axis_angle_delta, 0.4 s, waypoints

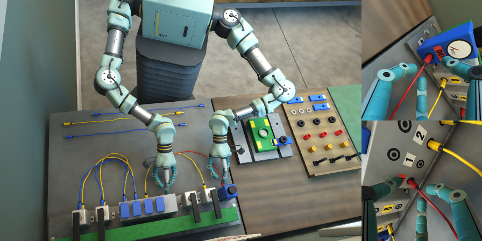R 697 92 51, 76 21 -62, -60 -16 -79, 39, tips 0 -47 147, 15 9 147, -15 9 147. L 617 319 47, 81 23 -54, 52 16 84, 38, tips 0 47 147, 15 -9 147, -14 -8 147. Base. Camera 926 43 1134, -44 6 -90, -15 98 13

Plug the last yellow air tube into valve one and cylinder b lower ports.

right position: -5.1 -12.2 6.3; rotation: 0.09 0.67 -0.74 26.1; gripper: 3.9; thumb: 0.0 0.0 0.0; index: 0.0 0.0 0.0; middle: 0.0 0.1 0.0
left position: -6.6 -6.9 6.4; rotation: -0.46 0.53 0.71 27.7; gripper: 3.9; thumb: 0.0 -0.1 0.0; index: 0.0 0.0 0.0; middle: 0.0 0.0 0.0
base: 0.0 0.0 0.0
